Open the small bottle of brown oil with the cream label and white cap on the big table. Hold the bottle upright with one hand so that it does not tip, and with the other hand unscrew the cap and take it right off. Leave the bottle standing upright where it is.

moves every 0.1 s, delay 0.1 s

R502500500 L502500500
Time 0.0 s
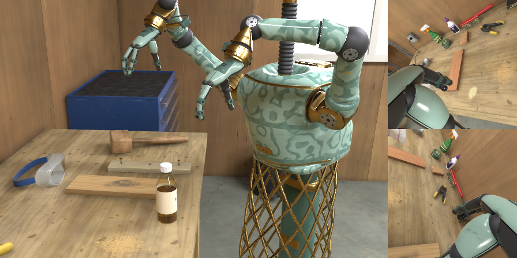C519 R464546520500600500425500434080t513490603i518589604m503590605e490531583 L511559464500600500575500566081t513510603i518411604m503411605e584522467

Rm500499500
Ri498500500m500484499
Ri496500500m500463488
Ri496500500m501453468
Ri497500500m502464463
Rm501484473
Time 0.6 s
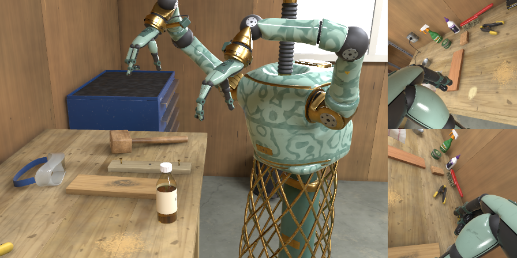C519 R464546520500600500425500434064t513490603i514589604m504545585e490531583 L511558464500600500575500566081t513510603i518411604m503411605e584522467

Rm501496488
Rm500499494
Rt500501500m500500496 Lt500499500i500501500m500501500
R502501500499500500500t500509501i500492501m500500497 L501504500502500502500t500495501i500505501m500505500
R503503499498500499500t500514501i500489501 L500510500504500504500t500496501i500506501
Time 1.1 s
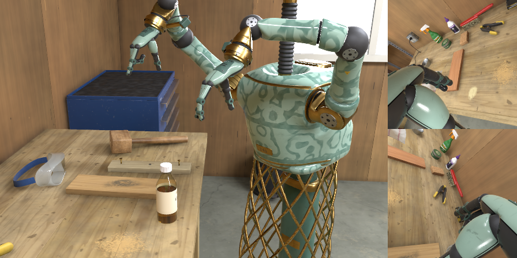C519 R464546520500600500425500434059t513490603i513588604m505537563e490531583 L511559464500600500575500566081t513509604i518412605m503411605e584522467

R504506497496501496500t500515501i500487501 L498519499507500507500t500495501m500505500
R504509495493501494500t500513500i500487500 L495527499511499510500t500494501i500503501m500501500
R504512494491501493500t500506500i500493500 L494532499513499512500t500486501i500508501m500503500
R504513493490501493500t501521498i501478498m500500498 L494534499514499513500t500496501i500503500m500502500
R504513494490501493500t500502500i500498500m501500500 L494533500514499514500t500490501i500507500m500505500
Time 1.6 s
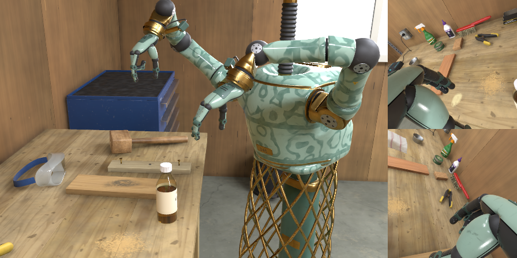C519 R466551517509599488424500435032t513509605i513570605m505537562e488535585 L507572464483597518574501567066t513498605i518422606m504417605e587527460

R505514494490501492500t501517497i501483497m500500499 L494532501514499514500t500507499i500495499m500501500
R505514494490501492500t499494500i499507500m500500501 L495532501514500513500m500499500
R505513494491501493500 L495531501514500513500
R504513494491501493500 L495531501514499513500m500499500
R504514494490501492500 L495530502514499513500
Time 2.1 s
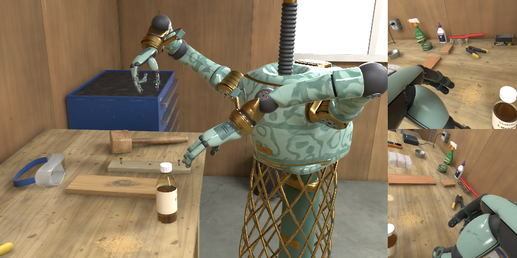C519 R468558513523593470422499437024t512514604i513565605m505537562e486542591 L502589465460582542574502568072t513503605i518418605m504418605e590538450

R504514494490501492500 L494529502514500513500
R505513494490501493500 L494529502514499513500
R505514494490501493500 L495528502514499514500
R505514494490501492500 L495527502514499514500
R504514494491501492500 L495526503514499513500
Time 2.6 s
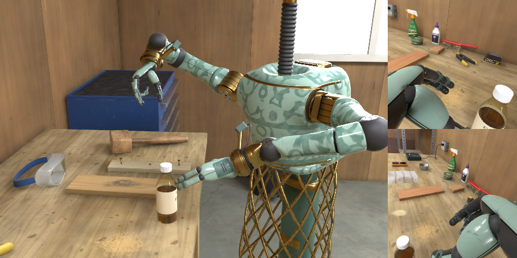C519 R470566509535581453421499439028t512512604i513567605m505537562e484550595 L498603467442555560573501569073t513504605i518418605m504418605e591564441

R504514494491501493500 L495526503514499513500
R505514494490501493500 L495525504514499513500
R505514494490501492500 L496524504514499513500
R504514494491501493500 L496521505513499512500
R504512495492501494500 L497519504512499511500
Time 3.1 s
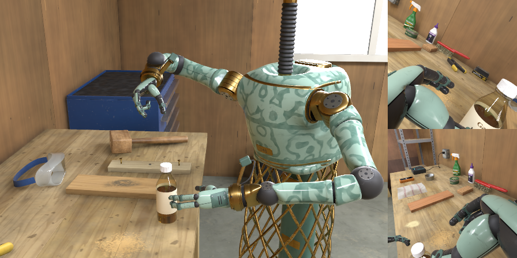C519 R472573505545566439420500440028t512512604i513567605m505537562e484556599 L494615469432523570572501570073t513504605i518418605m504418605e594595447

R504509496494501495500 L498514503510499509500
R503506497496501497500 L500509502507499506500
R502503498498500499500 L500504502503499503500
L501501501
R502500500500500500500
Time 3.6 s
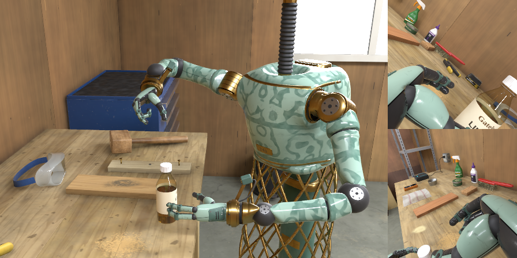C519 R472576503548558434419500441028t512512604i513567605m505537562e484559600 L492620470429506571571500571073t513504605i518418605m504418605e594610459

hold
hold
L501500500500500501500
hold
R504499500
hold
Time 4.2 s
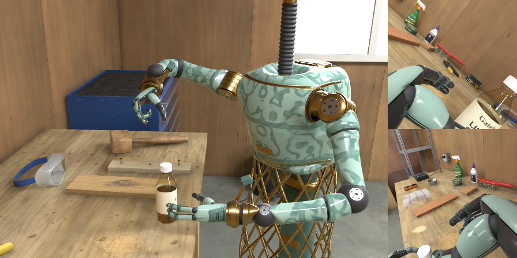C519 R472576503548557434419500441028t512512604i513567605m505537562e484559600 L492620470429505570571500571073t513504605i518418605m504418605e594611459

hold
R502500500 L501499502
R502501500499500499500 L495500507
R502502500498501498500 L488500514
R502504499496501498500 L480501522
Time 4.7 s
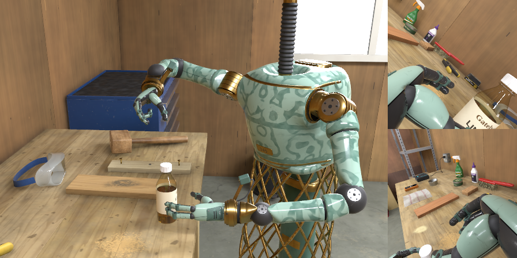C519 R473576503548556433419500442028t512512604i513567605m505537562e484560600 L490620472429505571571501571073t513504605i518418605m504418605e592611460

R503505498494502497500 L474501528
R503506498493502496500 L474501528
R503505499494502496500 L479501524
R503503499496501497500 L489500514
Re499496497 L498499504
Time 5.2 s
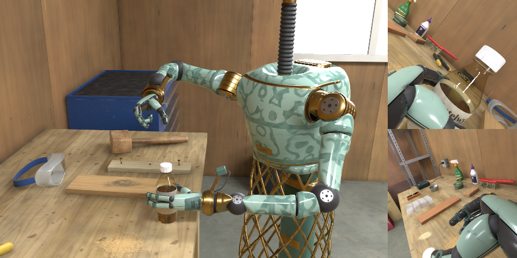C519 R473579502549547426417499444028t512512604i513567605m505537562e484562601 L478621485429505571571500571073t513504605i518418605m504418605e580615467

Re500490498
hold
R503500500e500490496
Re501486497
R502501500499501500500 L500500502t500495500i500505500m500505500
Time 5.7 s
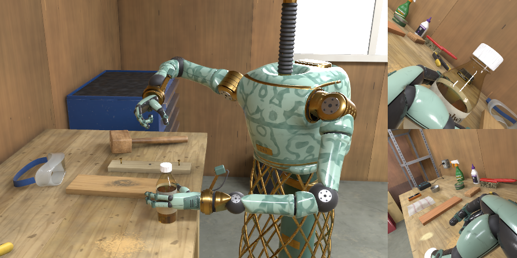C519 R473579502550545426417499444028t512512604i513567605m505537562e485559601 L477621486429505571571500571073t513504605i518418605m504418605e579615468

R503504498497502498500 L497500505
R507506497494502496500e499491494 L496500506i500505500m500505500
R508507496493502496500e499482490 Lt500496500i500505500m500505500
R506507496494505497500e499477486 Lt500495500i500505500m500505500
R506508496495506497500e499477482 Li500505500m500505500
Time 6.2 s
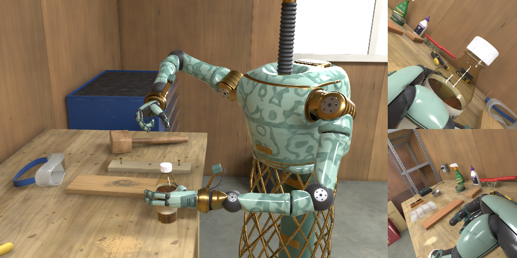C519 R474581500549535420415499447028t512512604i513567605m505537562e485553599 L475621488429505571571500571060t513498605i518425605m504425605e577615469

R506508497496507498500 Lt500496500i500505500m500505500
R506507496496507498500 Lt500496500i500505500m500505500
R505508496497508498500 Lt500496500i500505500m500505500
R506508496498509499500 Lt500496500i500505500m500505500
R506507496499509500500 Lt500496500i500505500m500505500
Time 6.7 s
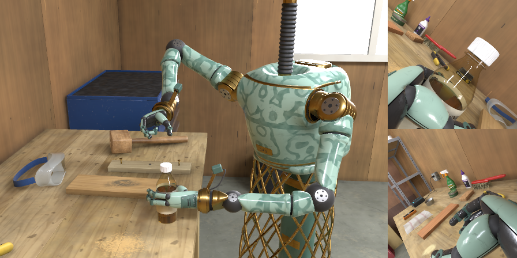C519 R476586498538528412408500460028t512512604i513567605m505537562e485542589 L475621487429505571571500571046t513491605i518433605m504432605e577616469

R506507496499508500500 Lt500496500i500502500m500505500
R507507496499508499500 Lt500496500i500499500m500505500
R507507496499508499500 Lt500496500m500505500
R506507495499509500500 Lt500501500m500505500
R506507495500509500500 Lm500505500
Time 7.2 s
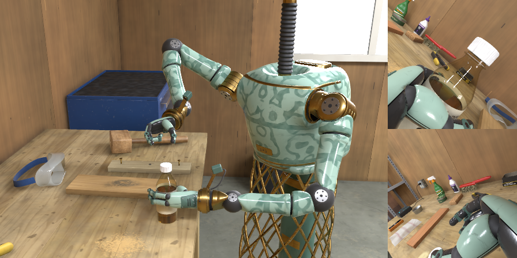C519 R478590496524526406403500475028t512512604i513567605m505537562e482540578 L475621487429505571571500571037t513487605i518434605m504440605e577616469

R506507496500508500500 Lm500505500
R506507496500508500500 Lm500505500
R506507496500508500500 Lm500505500
R506507495500509500500 Lm500505500
R506507495500509500500 Lm500505500
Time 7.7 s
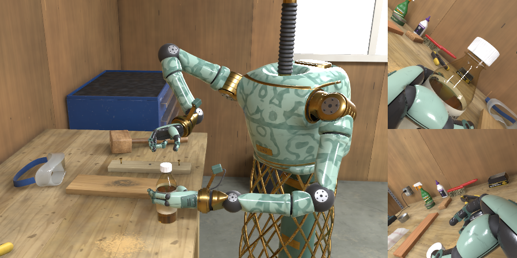C519 R479594493508526404400500491028t512512604i513567605m505537562e480543565 L475621487429505571571500571036t513489605i518434605m504448605e577616469

R506507495500508500500 Lm500505500
R506507496500508501500 Lt501486498i500508499m500504498
R507506496500508501500 Lt502468491i500520496m500508495
R507506496500508500500 Lt504456481i499528491m500512492
R506506496500508500500 L501502500m500513493
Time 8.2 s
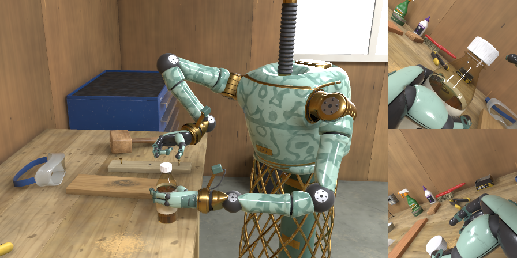C519 R482597490493526404400499507028t512512604i513567605m505537562e480548552 L475621487429505571571500571019t514479603i518443604m504454603e577616469

R504505497500506500500 L501504500t503467485i500518494
R503504498500504500500 L502507500t503469487i501515496m502510496
R502502498 L501508500
R501501499
hold
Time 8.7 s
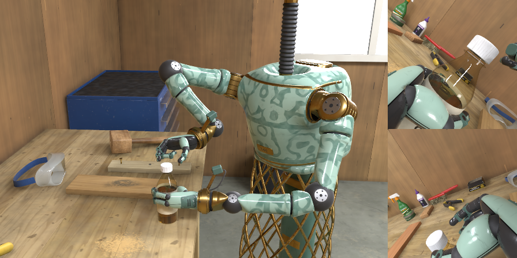C519 R483599489485526405401499516028t512512604i513567605m505537562e481553545 L475621487429505571571502571013t515477601i518447602m503456602e577616470

hold
hold
hold
hold
R498500500 Lt500467486
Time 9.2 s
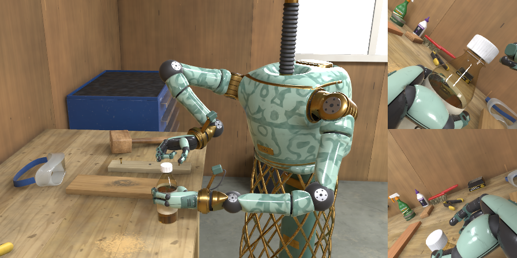C519 R483600489485526405401500515028t512512604i513567605m505537562e481553545 L475621487429506571571502571013t515477601i519447602m503456602e576616469

hold
hold
R499501499 Lt503466485i498516495m501508496
R498503493
R498504487
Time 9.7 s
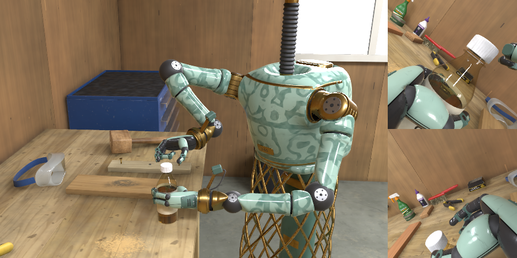C519 R482600488485526405401500515028t512512604i513567605m505537562e481553546 L475621487429506571571502571013t515477601i517447601m503456602e576616469

R498505483
R498505481t500504500i500496500
R498504486t501506500i501495500
R499502492t502521497i502481497m500500498
R500501496t500504500i500496500m500500501
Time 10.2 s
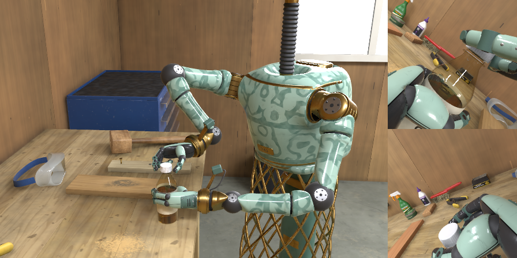C519 R481602480485526405401499516021t513516604i513563605m505537562e483555541 L475621487429506571571502571013t516477601i517447601m503456601e576616469

R500501498t501517496i501483496m500500499
Rt499492501i499508501m500500502
Rt500502500i500499500
Rt502520493i503482494m500499500
Rt504537482i506465482m500500497
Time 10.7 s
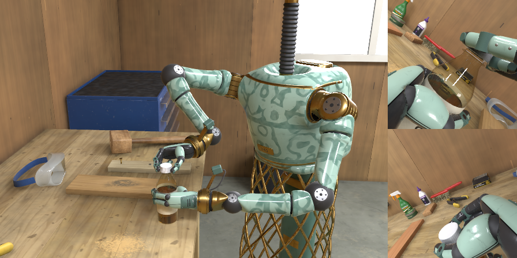C519 R481602480485526405401500515012t513522604i513557604m505537561e483555541 L475621487430506571571502570013t516477601i517447601m503456601e576615469

Rt505539478i507464478
Rt505539477i506465478m500500498
R501499501499498500500t505539478i506467479m500500498
R501499501499495500500m500500498
R500499501500490500500 L501506500
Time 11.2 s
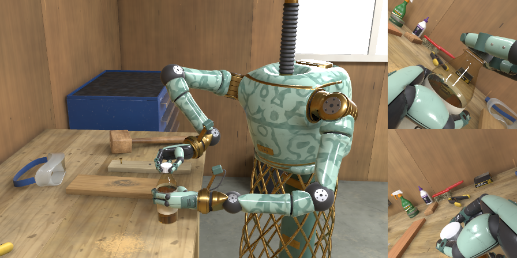C519 R481602479488525404401500513006t514526603i514550603m505539555e483555541 L475621487430506571571502570013t516477601i517447601m503456601e576616469

R499499501500486500500
R499499501500484500500t504535480i505470482m500499499
R500499501500483500500t504535480
R501499501500482500500t504537478i506469480
R501499500500481500500
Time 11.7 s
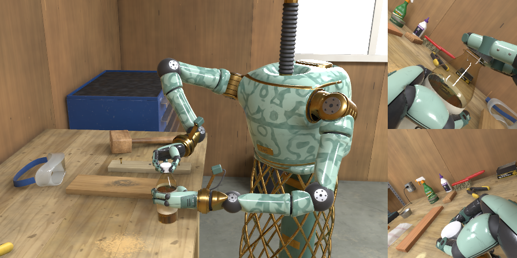C519 R481603479514525404401500485004t515527603i514549603m505539551e480552549 L475621487429506570571502571013t516477601i517447601m503456601e576616469

R500498500500481500500
R500498500500481500500
R501499500500481500500
R501499500500481501500
R501499500500481500500
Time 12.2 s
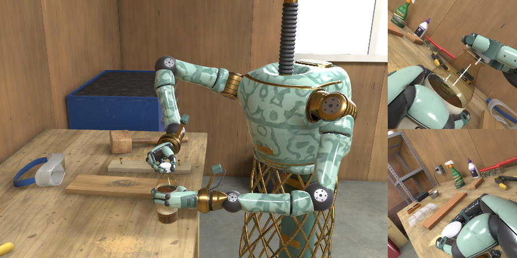C519 R482603479545525414412500453003t516527603i514548603m505538549e477552559 L475621487428506570570502572013t516477601i517447601m503456601e577616470

R502499500500481500500
R502499500500481500500
R502499499500481500500
R502499499500481500500
R503499500501480500500
